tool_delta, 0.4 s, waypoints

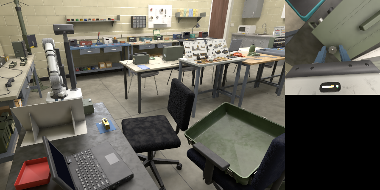R -695 660 1352, 0 100 1, 99 0 -16, 38. Base. Camera 1448, 0 39 92, 100 1 0

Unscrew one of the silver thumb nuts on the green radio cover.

R499500499500500500464
